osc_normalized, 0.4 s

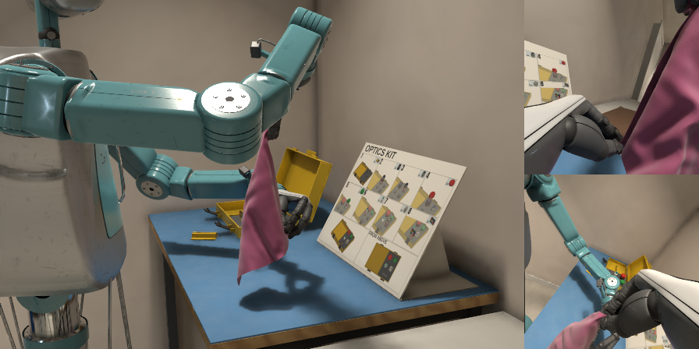R 452 -25 350, -24 2 -97, 10 99 0, 0, tips 13 39 125, 22 49 125, 5 46 124. L 487 -11 138, -33 -82 -47, -86 47 -21, 0, tips 14 -41 125, 22 -48 125, 6 -47 126. Base. Camera 249 -1112 480, 16 97 -19, 98 -17 -3

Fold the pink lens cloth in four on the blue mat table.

[-0.009, -0.003, 0.000, 0.006, -0.013, 0.021, 1.00, 0.000, 0.000, 0.000, 0.000, 0.000, 0.000, 0.000, 0.000, 0.000, 0.019, 0.011, 0.011, 0.025, -0.004, 0.014, 1.00, 0.000, 0.000, 0.000, 0.000, 0.000, 0.000, 0.000, 0.000, 0.000, 0.000, 0.000, 0.000]
